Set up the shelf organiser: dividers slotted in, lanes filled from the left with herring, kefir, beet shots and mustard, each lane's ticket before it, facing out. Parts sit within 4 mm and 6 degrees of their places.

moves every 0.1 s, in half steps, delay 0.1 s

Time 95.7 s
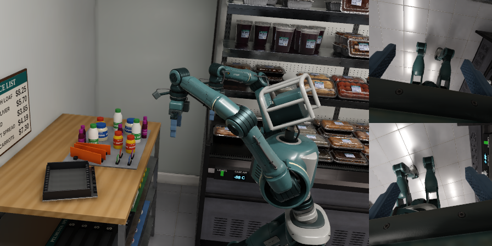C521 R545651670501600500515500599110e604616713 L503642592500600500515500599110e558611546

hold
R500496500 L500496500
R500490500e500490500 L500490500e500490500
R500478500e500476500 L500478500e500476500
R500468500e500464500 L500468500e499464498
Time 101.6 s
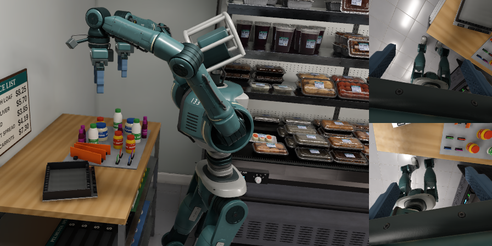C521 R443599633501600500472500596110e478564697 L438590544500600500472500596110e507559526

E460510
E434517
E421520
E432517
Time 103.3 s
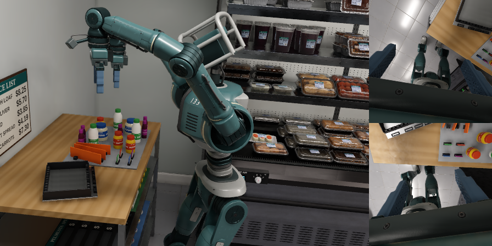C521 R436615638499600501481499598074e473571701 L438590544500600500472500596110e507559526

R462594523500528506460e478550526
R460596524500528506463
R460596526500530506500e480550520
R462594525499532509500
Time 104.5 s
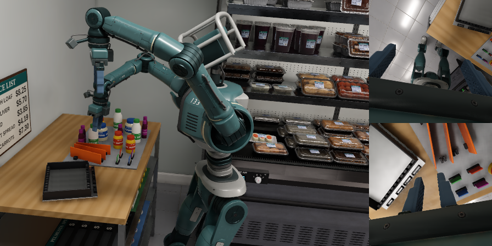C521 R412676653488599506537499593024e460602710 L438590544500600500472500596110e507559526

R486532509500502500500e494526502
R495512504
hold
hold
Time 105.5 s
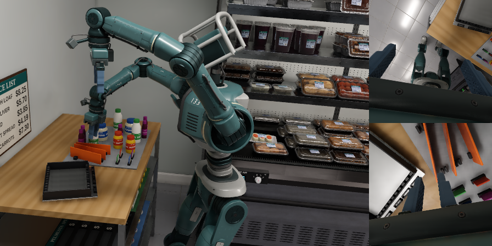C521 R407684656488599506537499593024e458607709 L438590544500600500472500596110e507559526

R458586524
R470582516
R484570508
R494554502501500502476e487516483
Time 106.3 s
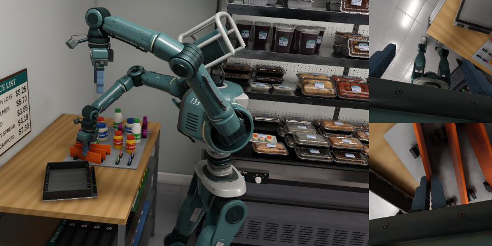C521 R398709661487599507537498593003e452617703 L438590544500600500472500596110e507559526

hold
hold
R499480498
R500456494
R497440475500498500500
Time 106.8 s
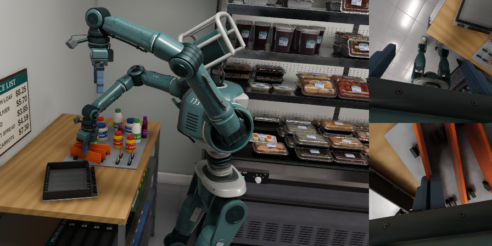C521 R398706661487599507537498593003e452616703 L438590544500600500472500596110e507559526

R497442452498494501500
R498456426500484500500
R497476407500476500500
R495492397500468500500
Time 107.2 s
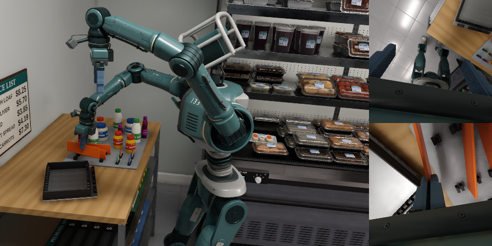C521 R398696649487599505530499595003e451612700 L438590544500600500472500596110e507559526

R494500400500464500500e468498431
R496504405500464500500e473498433
R495504408500464500500
R497506407498462501500
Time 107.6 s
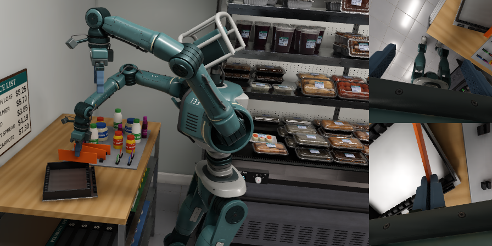C521 R397696629486599502506498600003e444612686 L438590544500600500472500596110e507559526

R496508405498462501500
R495508401499466503500
R496508399501472502500
R496506410500480500500
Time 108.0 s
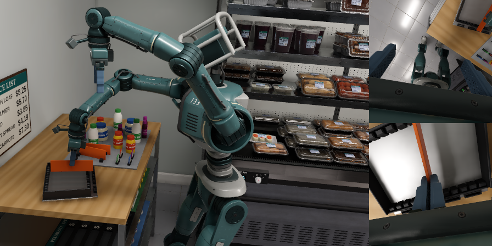C521 R395698609486599498480499598003e440615672 L438590544500600500472500596110e507559526

R497504430500488500500
R499502462
hold
R500500500
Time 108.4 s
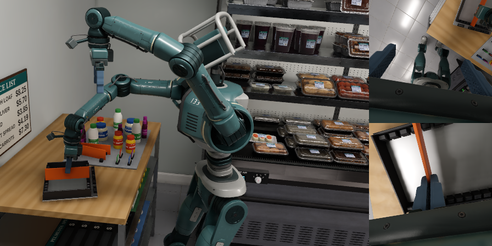C521 R395699597486599497473499596003e439618659 L438590544500600500472500596110e507559526

hold
R498502501
R500512500
R499524498
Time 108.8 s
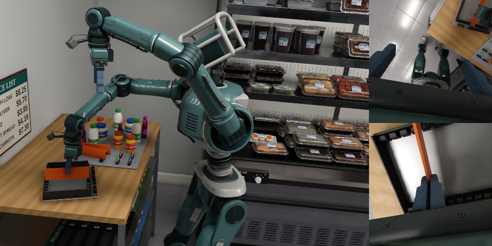C521 R395699597486599497473499596003e439618659 L438590544500600500472500596110e507559526

R499528498
R500528500
R500526500
R503530501
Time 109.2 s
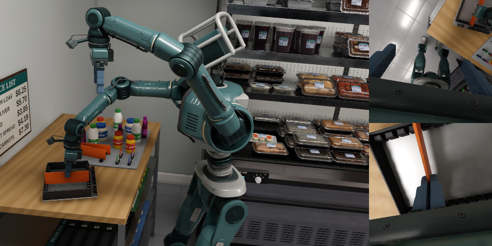C521 R395704596485599497473499596003e439621658 L438590544500600500472500596110e507559526

R501534502
R501534502499498498500
R500528500
hold
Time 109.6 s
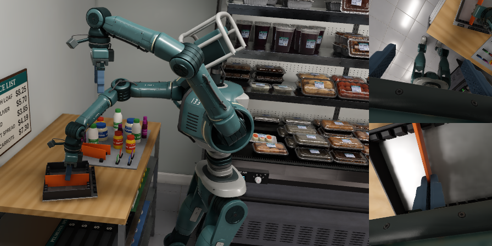C521 R395707596484599496473499596003e439623657 L439590544500600500472500596110e507559526

R500516500501500497500
hold
hold
R501520502
R501526502
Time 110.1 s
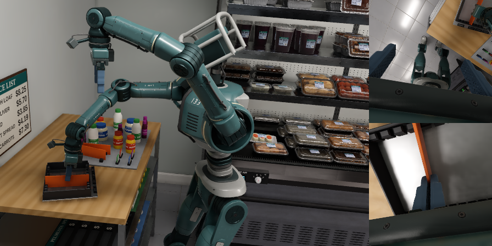C521 R395707596484599497472499596003e439623657 L439590544500600500472500596110e507559526

R501526502
R500526500
hold
hold
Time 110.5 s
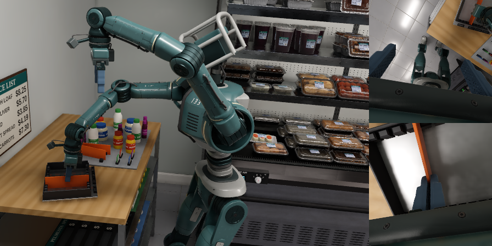C521 R395708596486599497472499596003e439624656 L439590545500600500472500596110e507559526

hold
R503512501
R503502501500500500513
R503500501
hold
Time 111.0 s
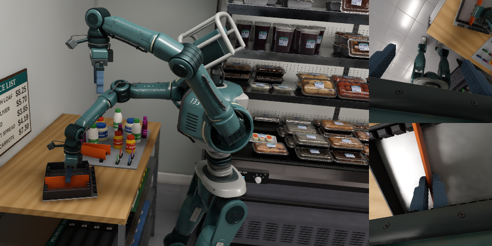C521 R395709596486599497472499596014e439624657 L438591544500600500472500596110e507559526

R500496500
hold
hold
hold
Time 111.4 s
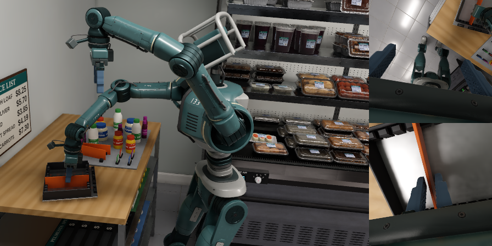C521 R395708597486599497472499596016e439624657 L438590544500600500472500596110e507559526

hold
R501468502
R500438506500500500508e500458517
R504428522e500450534
R512442544500504500500e503456552
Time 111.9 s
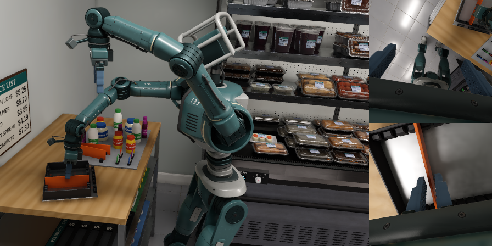C521 R395700597485599497472499596022e439617661 L438590544500600500472500596110e507558526

R517460575500512500500e507464576
R522476599500520500500e516468592
R526486610499528498500
R527490612499532498500
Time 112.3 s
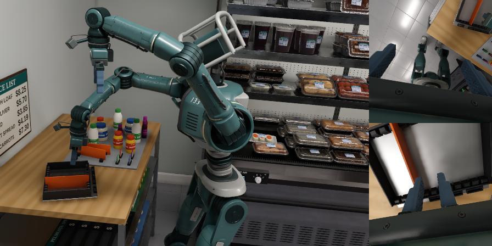C521 R398693611485599498480499598024e441611674 L438590544500600500472500596110e507559526

R528490613501536497500
R528490613501536497500
R528490613502536499500
R527490612502536499500
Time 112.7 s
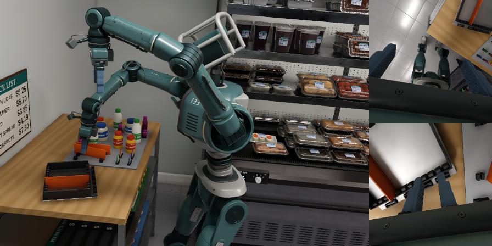C521 R404690634486599501505499600024e448609694 L438590544500600500472500596110e507559526

R526490610502532499500e556498580
R525490606499526498500
R522492592499516498500e560516569
R517494573502508499500e550526554
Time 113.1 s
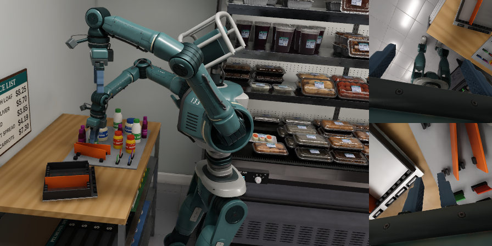C521 R410688657486599505527499596024e460609711 L438590544500600500472500596110e507559526

R509496541502504499500e531516531
R504500516
hold
hold
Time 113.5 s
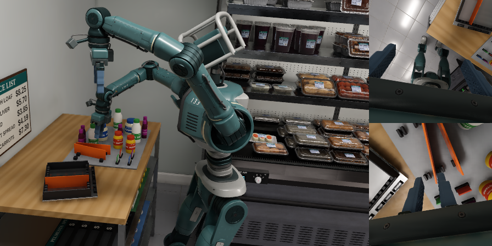C521 R412687667487599505531499595024e467612719 L438590544500600500472500596110e507559526

R483514506
R468528512
R455546517
R449558519
